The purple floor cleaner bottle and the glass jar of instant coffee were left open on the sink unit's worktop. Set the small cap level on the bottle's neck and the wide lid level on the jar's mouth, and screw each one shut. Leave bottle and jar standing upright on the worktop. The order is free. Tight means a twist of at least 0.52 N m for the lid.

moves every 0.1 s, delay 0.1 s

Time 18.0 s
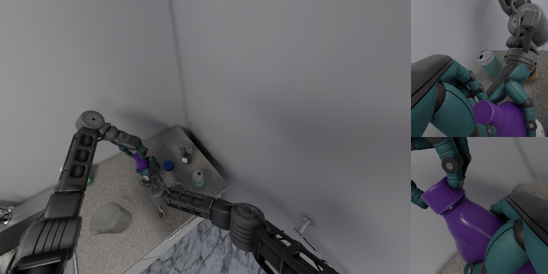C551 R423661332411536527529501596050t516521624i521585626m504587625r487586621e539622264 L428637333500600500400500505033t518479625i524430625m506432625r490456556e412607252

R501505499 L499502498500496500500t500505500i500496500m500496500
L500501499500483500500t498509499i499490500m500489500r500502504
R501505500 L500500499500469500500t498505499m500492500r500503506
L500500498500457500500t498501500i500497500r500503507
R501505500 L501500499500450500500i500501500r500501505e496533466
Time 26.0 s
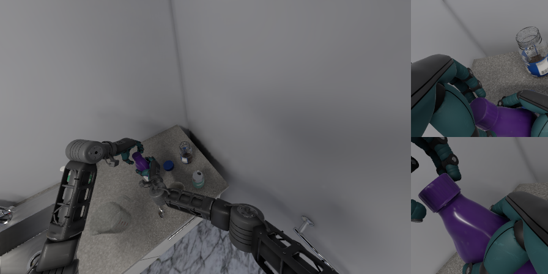C551 R423662332411536526528500596048t517521624i520584625m505585625r488584621e539622264 L427637332500600501470501404047t515484624i524422625m506422625r490460566e408627229

hold
L501500502499500500500t500495500i500504500m500504500
L501500503
Li500504500m500504500
Rt497540485i500475496m501488498 L500501500500501500500t499497500i500504500m500504500
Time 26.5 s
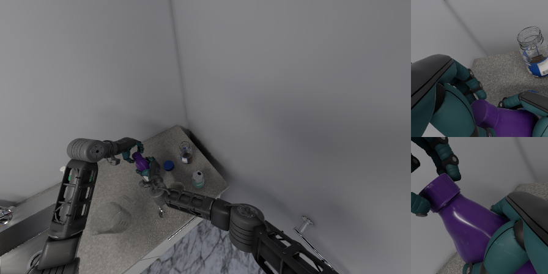C551 R423662332411536526528500596048t517521624i520584625m505585625r488584621e539622264 L427637333500600500470500405039t516480624i524426625m506425625r490460566e409627230

Lt499497500i500504500m500504500
L500500500500499500500t500497500i500504500m500499500
L500500500500499500500t500501500i500504500
L500501500500502500500t501493499i499502500m500504499
L500503499500506500500t502475493i498510497m500513496r500500498
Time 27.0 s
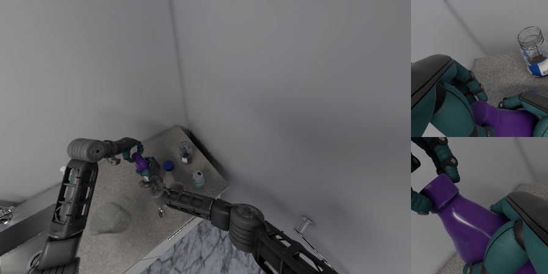C551 R423662332411536526528500596048t517521624i521584626m505585625r488584621e539622264 L427638333500600500469500405035t515479624i524431625m506427625r490460566e409627230

L500505499500510500500t503467489i498514496m500516495r500500497
L500505499500517500500t503467488i498516495m499515495r500500497
L500505499500524500500t502464486i498518494m499517494r500500497
L500505499499527500500t501461484i498520494m500519493r500500497
L501505499499525500500t498460482i498522493r500500497
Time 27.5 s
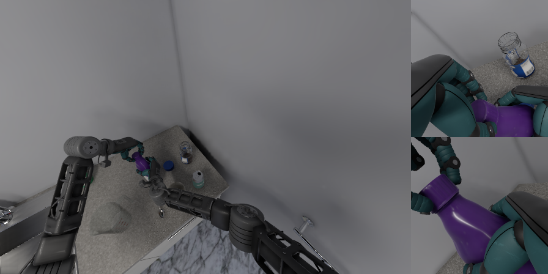C551 R423662332411536527529500596048t517521624i521584626m505585625r488584621e539622264 L427638333500600500439500421029t523475624i523430625m505431624r490460561e407623233

L501505498500516500500t495460482r500499497
Lt491461482r500499497
hold
Lt488461482r500499498
L502505498499503501500
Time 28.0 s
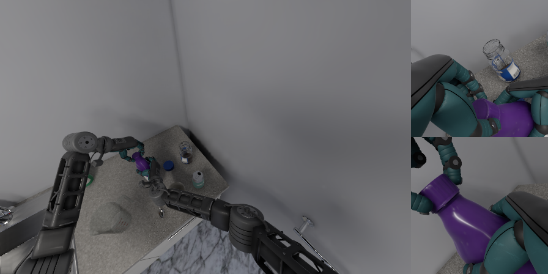C551 R423662332411536528530500595048t517521624i521584625m505585625r488584621e539622263 L427638333500600501430501429028t526474623i524430625m505432624r490458557e406621235

L501505499499511501500t486461482r500499499
L501505499499517500500
L501505498499513500500t485461482
L501505498
hold
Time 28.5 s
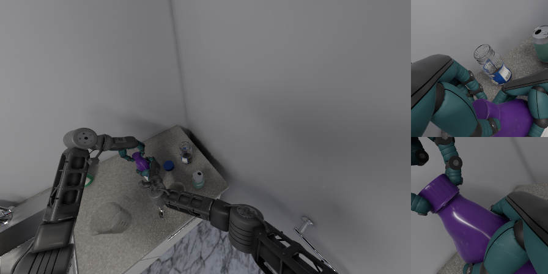C551 R423662332411536528530500595048t517521624i521584625m505585625r488584621e538622263 L427638334500600500420500440028t526474623i523430625m505432624r490457556e406619237

hold
L501505498500512500500
L501505498500519500500
L501505499499515501500
hold
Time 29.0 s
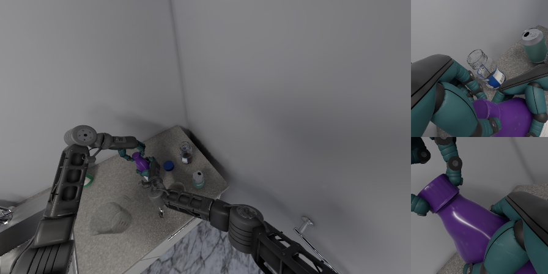C551 R423662332412537529531500595048t517521624i521584625m505585625r488584621e538622263 L426638334500600501412501452027t528473623i523430625m504432624r490457556e407617240

hold
hold
Rt497521495i500487499m500494499r500496500 Lt490479493i500511497m501508497
Rt499500500i500499500m500499500r500499500 Lt501500500i500501500m500501500
Rt500498500i500502500m500502500r500502500 Lt500502500i500498500m500498500
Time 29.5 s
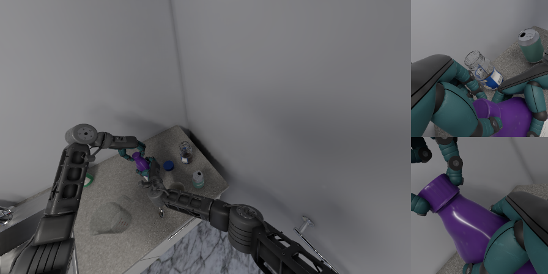C551 R423662332411537529531500595050t517519624i521584625m505585625r488585621e538622263 L426638334500600501412500453028t530474623i524429625m504433624r490457556e407616241

Rt500497500i500504500m500504500r500504500 L501503498t498504500i500496500m500495500
Rt499486500i500510500m500511500r500510500 L501492498500500500500t493512501i500489500m500488501r500501502
Rt498471499i500521498m499520500r500520500 L502479500500495500500t488527501i500476500m502474501r500501505
Rt498469497i500516498m499516500r500516500 L502473502500487500500t490527501i500478500m502471500r500502506
R500499500t498472493r500509500 L504475503500480500500t493517500m502483500r500502506
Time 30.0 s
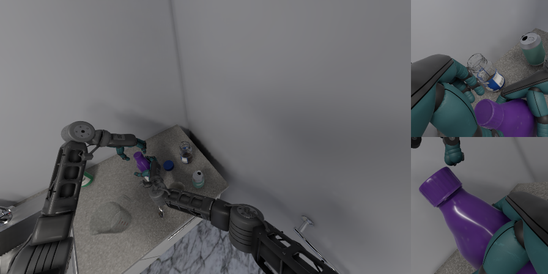C551 R423663332411536527529500596096t516491623i521605624m505604625r488604622e539622264 L427631334500600500416500446078t520499625i524406626m505406625r490459561e406615241

R506497498t499485493i500501500 L505483503500475500500t496506500m501496500r500501505
R513495497t499494496 L505491504500472500500
R519493496t500501499 L506494503500472499500t498500500
R521490494t500505502 L506494503500474499500r500500501
R524488494t500506503 L504495504500477500500
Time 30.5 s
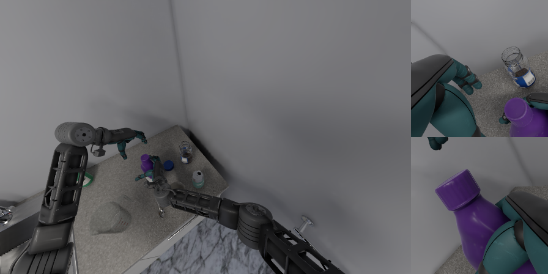C551 R431660330411536527529500596096t515478619i521606624m504606625r488607622e550626266 L430625336500600500452500412088t516505625i524402625m506402625r490460566e406619238

R527488494t500508504e534511501 L504496503500480500500
R526488494500499500500t500507503e532510499 L504497502500483500500
R523488495e529505501 L503497501500487500500
R520489497 L501498501500493500500
R517490497500499500500
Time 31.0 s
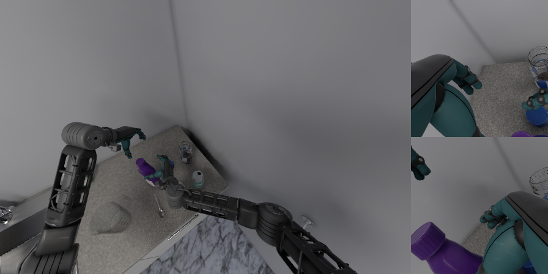C551 R444653327411537526528500596096t515487623i521606624m504606625r488607622e566629267 L431623337500600500478500402088t515505624i524402625m506402625r490460566e408620238

R514492497
R512493499
R507496499
hold
hold
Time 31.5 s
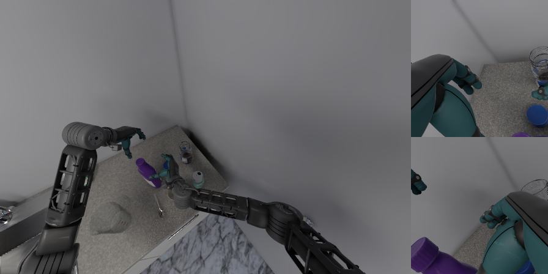C551 R449650326410537525527501596096t515488623i521606624m504606625r488607622e572630267 L431623337500600500478500402088t515505624i524402625m506402625r490460566e408620238

hold
hold
hold
hold
Re499505495
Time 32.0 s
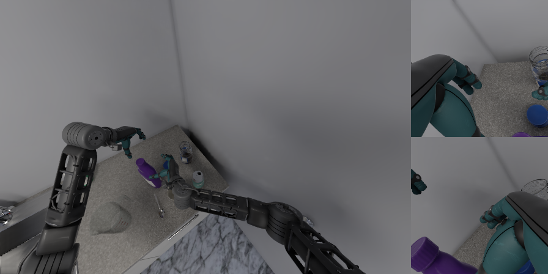C551 R449650326410537525527500596096t515488623i521606624m504606625r488607622e572630267 L431623337500600500478500402088t515505624i524402625m506402625r490460566e408620238

R500500501e496514484
R500501500e493519475
Re491520472
R501501500e489518471
R501501500500500500500e487517470
